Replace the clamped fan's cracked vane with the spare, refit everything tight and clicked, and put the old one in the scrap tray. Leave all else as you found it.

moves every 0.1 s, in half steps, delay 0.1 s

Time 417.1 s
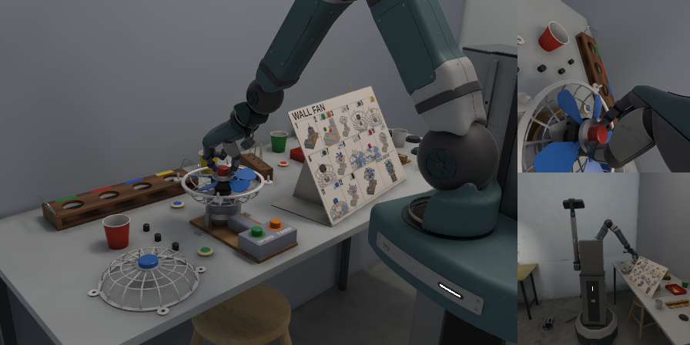C521 R482608531510593536405498532021t515523624i516573625m506544574e545491466

R497502501511486494500
R500500500
hold
hold
Rt500507500i500495500
hold
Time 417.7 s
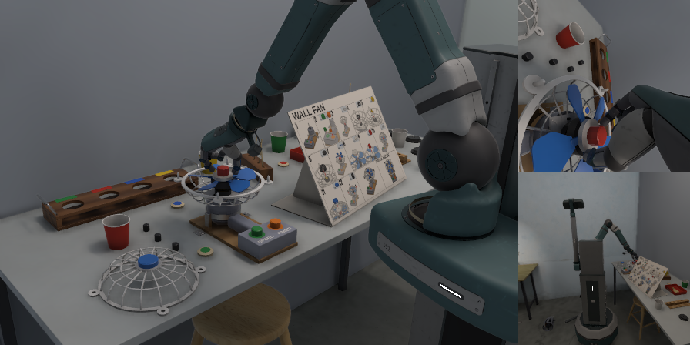C521 R481608531510589544403500523025t515519625i515575625m506544574e544491466

hold
Rt500505500i500495500
Rt500505500i500495500
Ri500495500
Rt500500499i500495500
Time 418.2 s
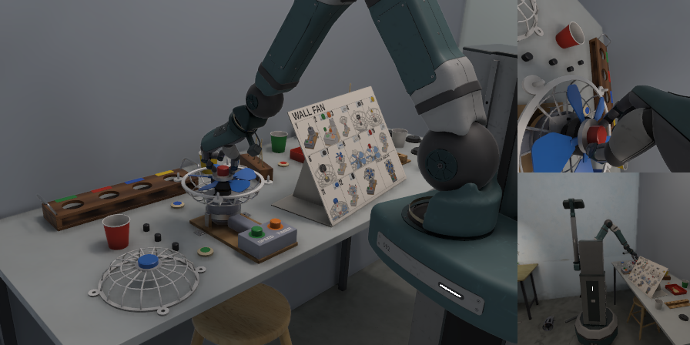C521 R481608531510589544403500523013t515527625i515567625m506544574e544491466

Rt500501500i500499500
Rt501516495i502485495m500500499
Rt503532488i505471488m500500497
Rt505541480i507462480
Rm500500497
R499498502492508503500m500500497
R498496504477524508500m500500497
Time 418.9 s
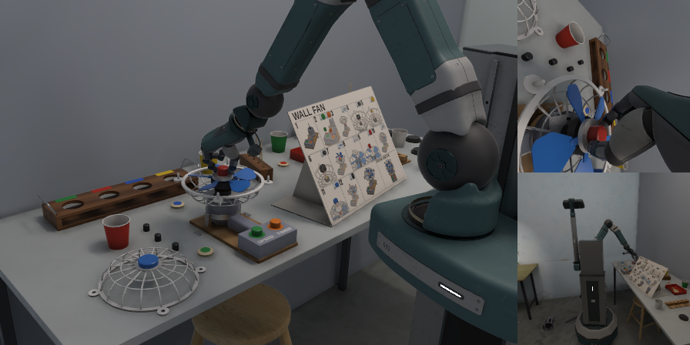C521 R481608531511590542403500525009t515530624i516564625m506544570e544491466

R499496506469536511500m500500497
R499496506468540512500
R501496507469542515500t507540480m500500497
R503496508473542517500
R503496508475542518500
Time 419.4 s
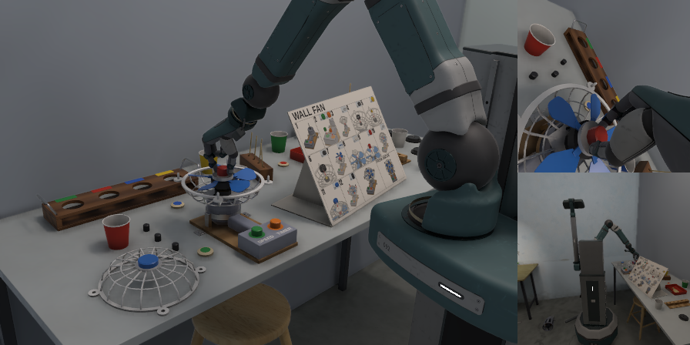C521 R481608531508599512419499558009t512530624i517563625m506544566e545492467

R504498506477542518500t510540480m500500497
R504498506479542519500
R506498507480542522500
R507498505483542525500t512540480i506464481m500501499
R507498503484542526500
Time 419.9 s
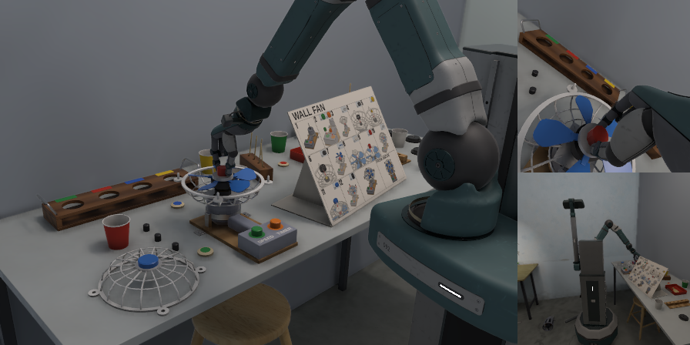C521 R481608531488599493448500585008t510530624i517563625m506544563e546492468

R507500503485540529500
R508500501486540531500
R508500501489540535500
R508502501491538535500t514539480
R509504500494536539500
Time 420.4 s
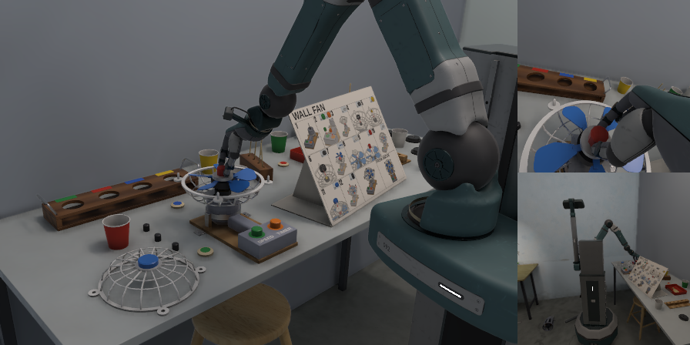C521 R482608531457590492482500598008t509532623i516564625m506545563e547491468

R509506500496536544500
R508506501499528537500t516537481
R505504504500514520500
hold
R502502505
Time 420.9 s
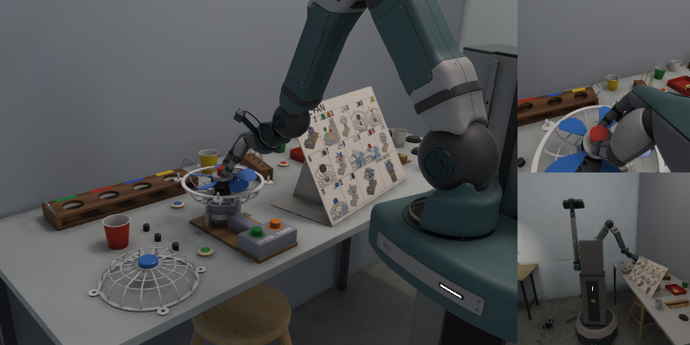C521 R482608531436577499500501600008t510533623i516566626m506545563e546493470

Rt516537482
R500500500500500500500
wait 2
Rt517536482i507461480
Rt511523491i503475490
Rt502504499i500495499
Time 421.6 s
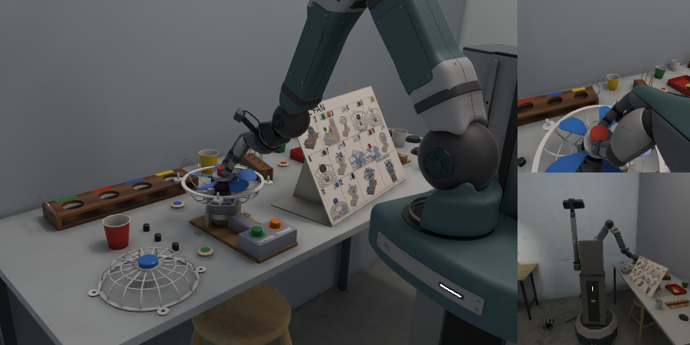C521 R482608531436577499500502600008t510533623i515566626m506545563e546493470

Rt500498500i501502500
Rt501496500i502503500
R501502503t502490501i501506500m500500502
Rt505487501i500508499m500499506
Rt506487501i499505499m500498507
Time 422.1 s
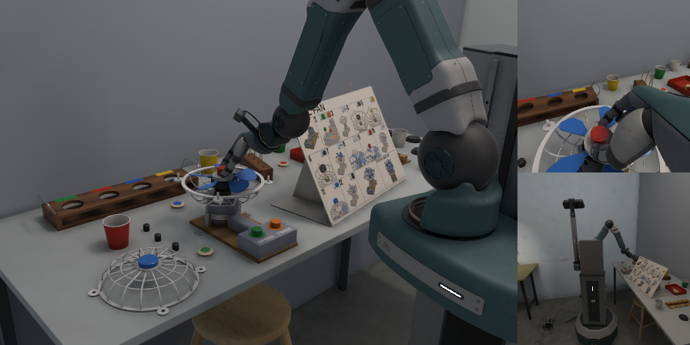C521 R482608531436577499500501600019t511524623i516573626m506545565e546493470

Rt504494501i499500500m500499507
R500500500502492490500t501500501m500500506
R496498505506474466500
R492496508510456448500i500499500
R491494505511448444500t500501500m500500501
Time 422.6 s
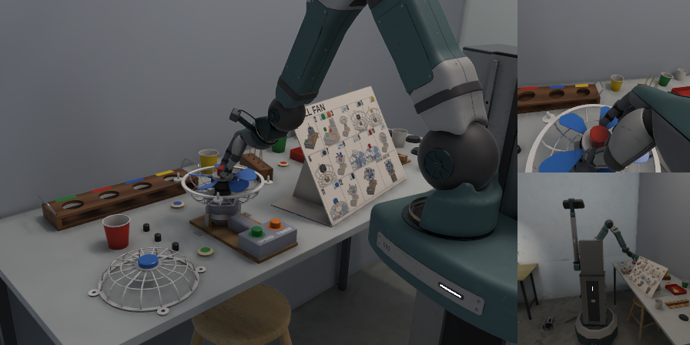C521 R482608531455589493482499598024t515520625i515574626m506544573e547492469

R491494500516444448500
R492496499519442456500
R493498497522440459500
R492500494527438464500
R492500494529438469500
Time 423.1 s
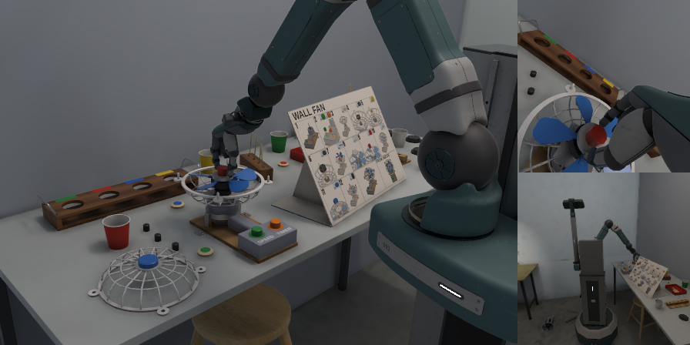C521 R481608531499600500433500574023t515520624i515573626m506543574e545492468

R494500493533440473500
R497500492531448479500
R498502495516472487500
hold
R500500500500500500500
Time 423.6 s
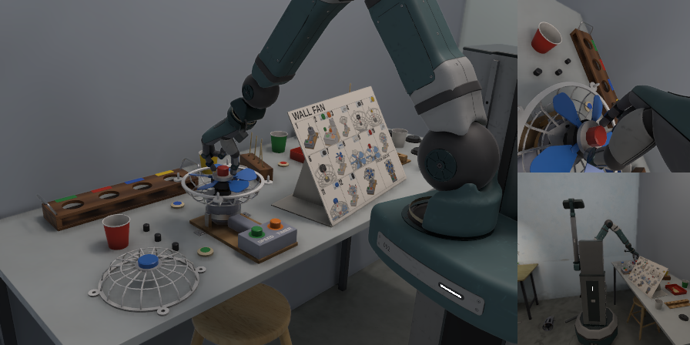C521 R481608531512597522411500546023t515520624i515573626m506543574e544492467

hold
Rt501505500i500494500
hold
Ri500494500
Rt500505500i500494500
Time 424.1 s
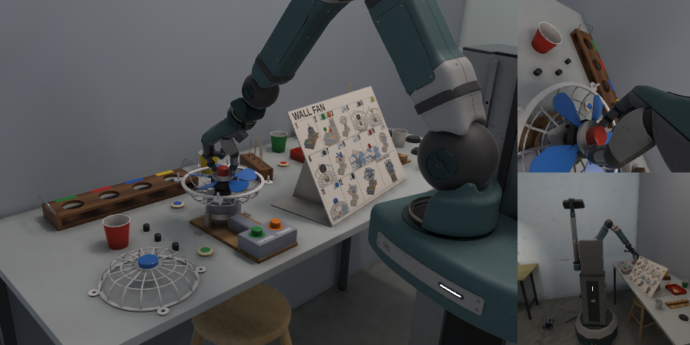C521 R481608531512597522411500546016t515524625i515568626m506543574e545492467

Rt500504500i500494500
Rt500504500i500494500
Rt500503499i500494498
Rt501519494i503479492m500500498
Rt503534486i506466484m500500497
Rt505540481i509460478
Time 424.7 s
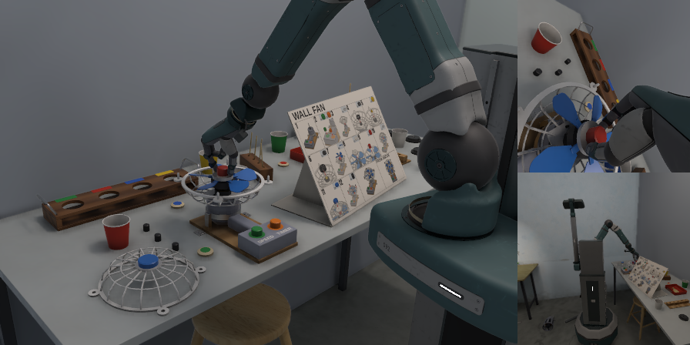C521 R481608531511597522411500546010t515528624i515563625m506544573e544492467

R500498500497506503500i508461479m500500497
R501498503487522510500i508461478m500500497
R502498505478534515500t505539481m500500497
R504498506476540516500m500500497
R505498504478540516500
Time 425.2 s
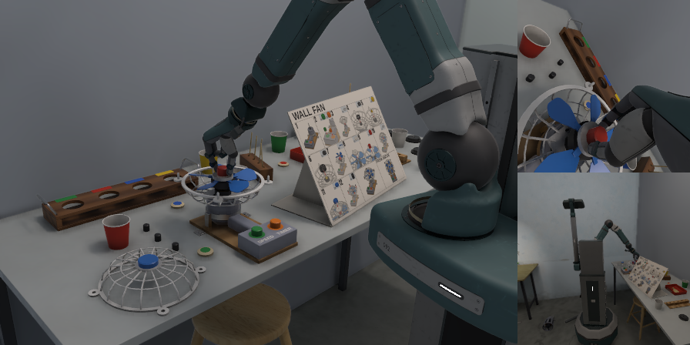C521 R481608531506599509421499561009t512529624i516563625m507544568e545492468

R507498505480540520500t510540481m500500497
R508498506482540521500
R508498506482540523500i507462479m500500497
R511500505483540523500t516539481
R511500505486540527500
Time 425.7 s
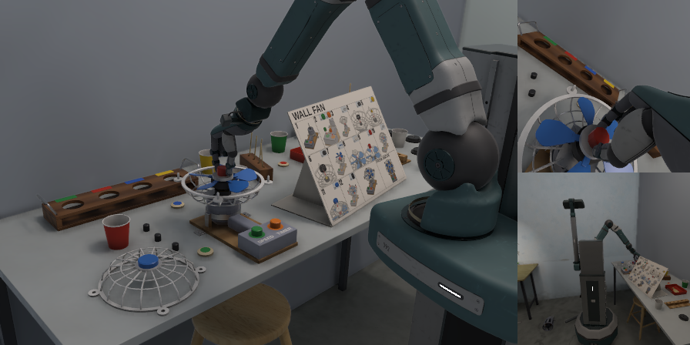C521 R481608531487599492449500586007t505530623i517562625m507544565e546492468

R512500503488538528500t520538481m500501499
R514502504489538530500
R512502503491532526500
R510502502495518515500t522537482i506461478m500501499
Rt524535483
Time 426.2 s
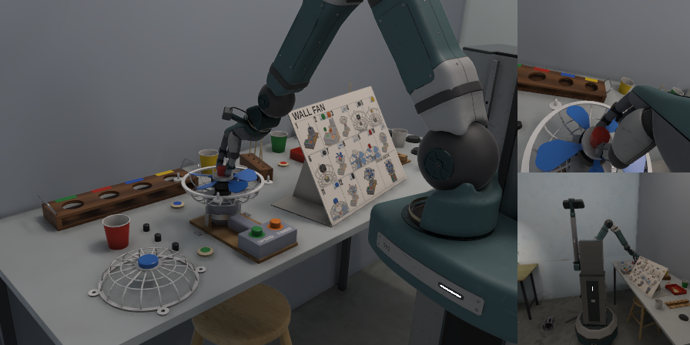C521 R481608531461592491478500597006t503534621i518564626m507545563e547491468

hold
Rt525535482
Rt516523493i502473489
R507500505t503504500i500495499
Rt500498500i500502500
Rt499496500i499504500
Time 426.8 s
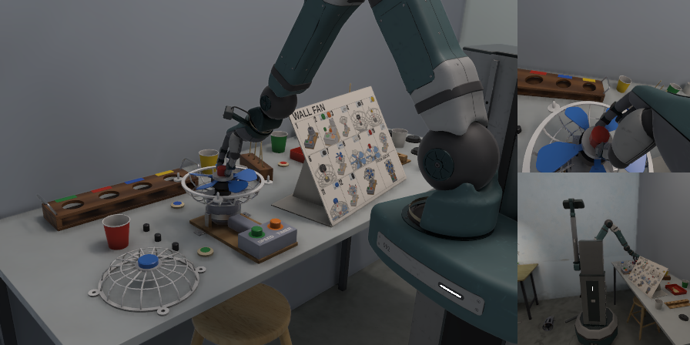C521 R481608531460591491479501598008t503532622i519565627m507545562e547491468

Rt502492500i499507499m500499502
Rt507479501i498518498m500498506
R500494500t510477502i498514499m500498507
R500476500t509485502i498509500m500499507
R498458495500498500500t505497501m500500506
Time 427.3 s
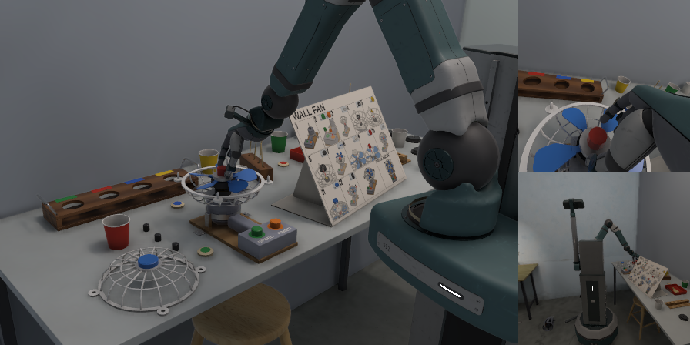C521 R482606532460591491479500598038t513510624i516582625m507543569e548490467

R492442483502494496500i499499500
R481440468504486495500m500500503
R470458448506476492500
R462482436506470487500t501501500
R460500431506468487500
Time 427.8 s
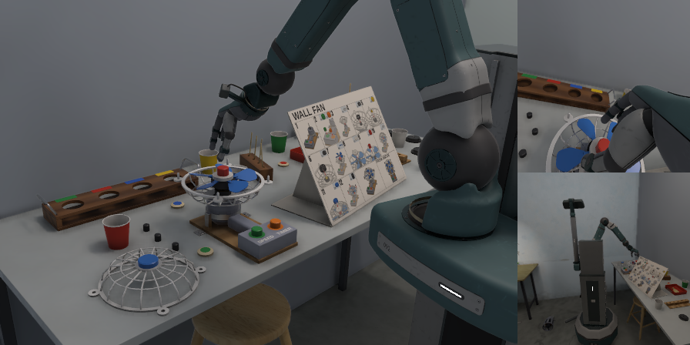C521 R477594521467594489463498593035t514512624i515581625m507543574e553485457

R459508430507466488500
R459514428509466489500
R459520428507468490500
R459524430507468490500
R459526430508466491500
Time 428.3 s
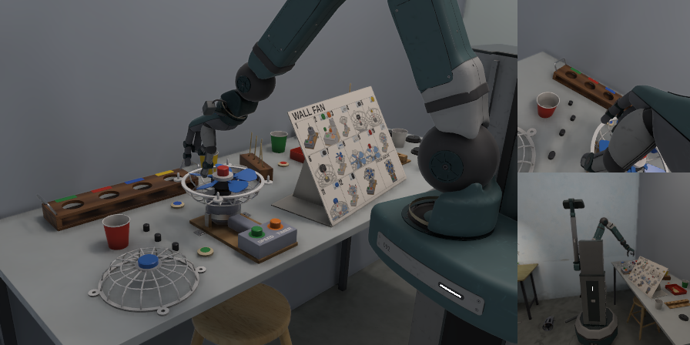C521 R467599503481598488436497577035t515512624i515581625m507543574e548486454

R461528429508466491500
R461530429508468491500
R461532429508468492500
R461532429509468493500
R461534429509466493500
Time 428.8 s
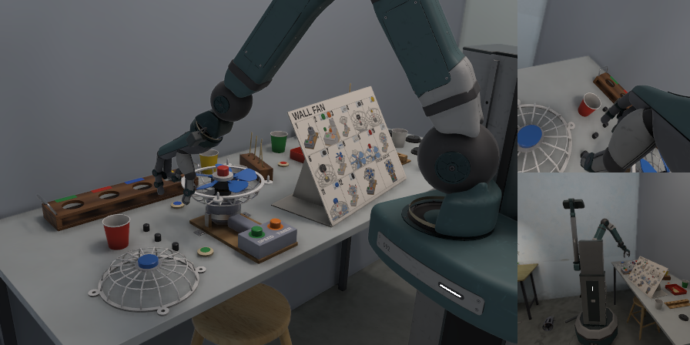C521 R457607485493600493415498553035t515512624i515581625m507543574e539489452

R462536431509468493500
R465540435508470492500
R470542443507474494500
R480544461505482498500
R490536478503492499500
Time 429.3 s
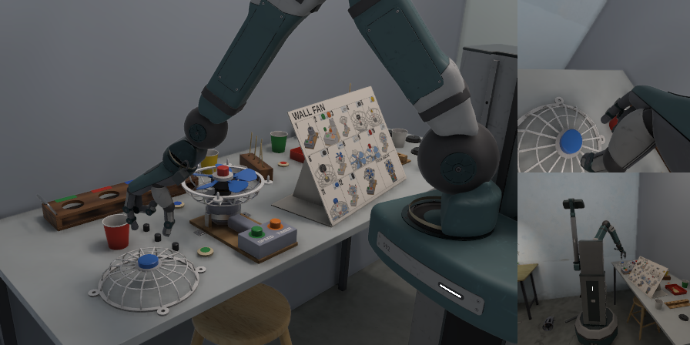C521 R449618470500600500405500530035t515512624i515581625m507543574e528495450

R496518489
R498504495500500500500
hold
R501500498500500500500
R500502500t500505500i500495500
R500510500497506501500
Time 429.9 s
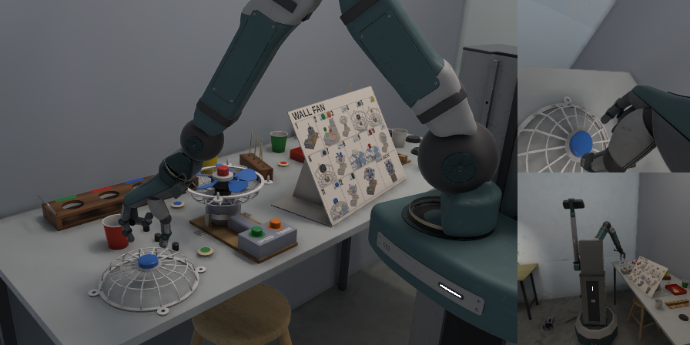C521 R449621469500600500404500529034t515512624i515581625m507543574e526497450

R500522500495510502500i500495500
R498534499492510503500t500504500i500495500
R498538499495508502500t500504500i500495500
R501534498497504501500i500495500
R501524498t500503500i500495500
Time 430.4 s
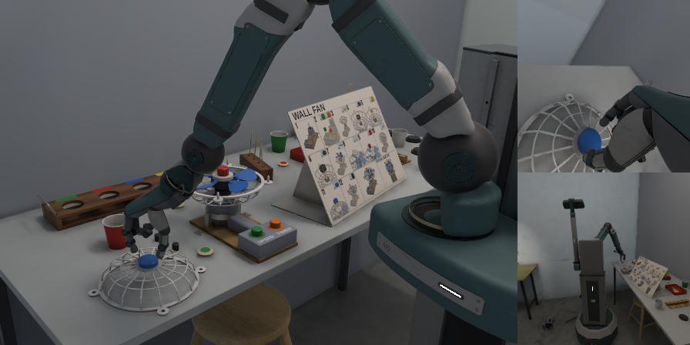C521 R448628469498600495406500535024t515519624i515573625m507543574e521501451

R500512500t500503500i500495500
Rt500499500i500499500
Rt500504500i500496499
Rt500509499i501492498m500500497
Rt500512499i501490498
Rt500511498i501491498m500500497
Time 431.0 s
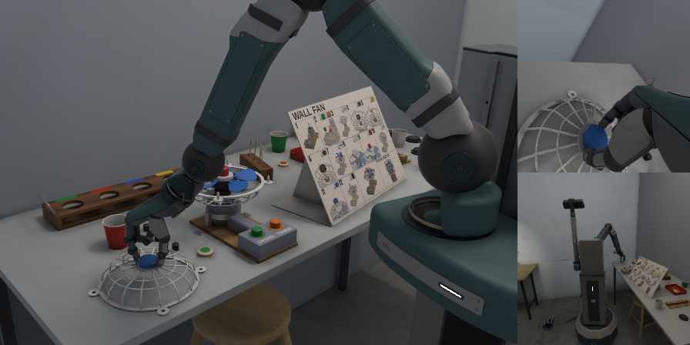C521 R448630469498600495407500536022t515519624i515569625m507543573e520502451

R500502500503498499500t500512498i501490498m500500497
R501502498508490497500t500511498m500500497
R501502498511486496500m500500497
R501502498507490499500m500500497
hold
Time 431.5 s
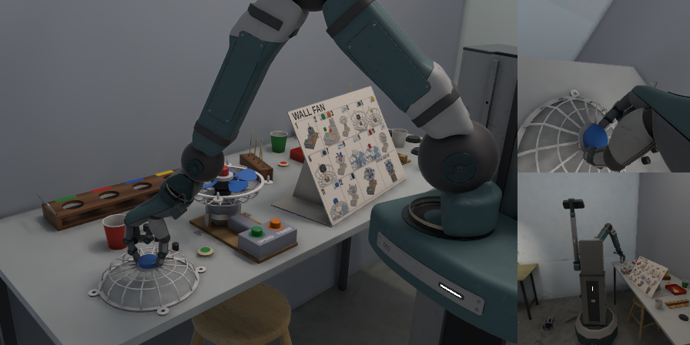C521 R449630468500600499405500530021t516520624i515569625m507543568e520502451

Rm500500497
hold
Rt500516497i502485496m500501498
Rt501524494i503477493
Rt502526493i504475492m500501499
Rt501527492i504474491m500501499
hold
Rt501526493
R500504500m500500499
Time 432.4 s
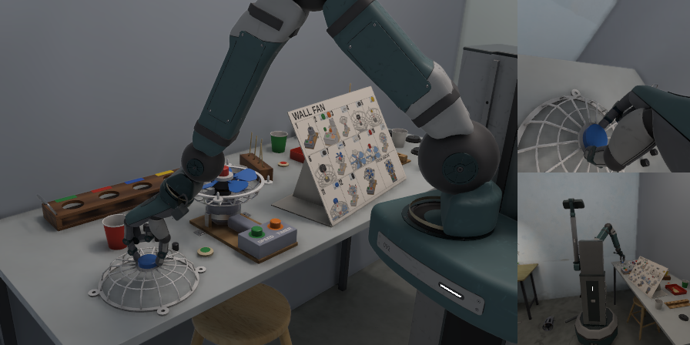C521 R449630468500600500404500528020t515522624i515569625m507545563e520502451

R500494500
R502472501
R502448501
R502428505t502519495i503482494
R506412511500502500500t503516495i502484495
R512406523500506500500t503519494i502482494
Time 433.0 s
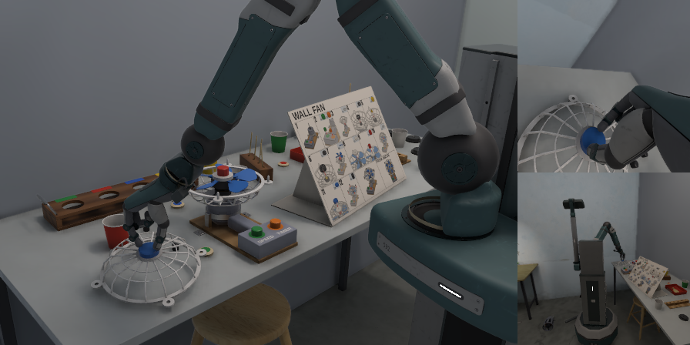C521 R449618469500600500404500529012t514526624i516563624m507545563e531494449

R516406533501508498500t503522493i503480492
R521412546501510498500t503523493i504479492
R527420558501512498500
R534430567503514499500
R538440573503514499500t502513496i501489496
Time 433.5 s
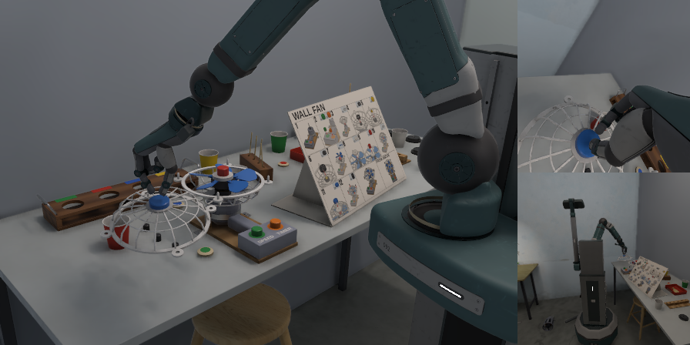C521 R455594480500600501407500537000t516540620i519550620m507545563e547485447

R539448580503516499500t500491504i497512505m500499505
R529468558501512498500t500494504i497509505m499499512
R513488525t500497503i497506504
Rt500502501i499499501
Rt500505500i500495500m500500502
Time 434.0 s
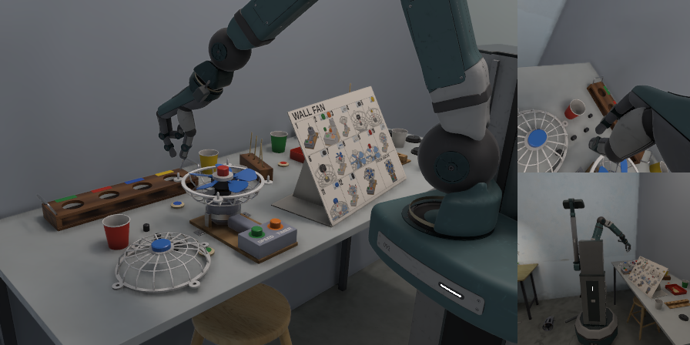C521 R462585493501600501411500546001t515535624i516558626m506543573e553483448

R500500500t500505500i501494500
Rt500505500
Rt500504500i501496499
Rt500503499i501494498
R497508497t500497500i500501500
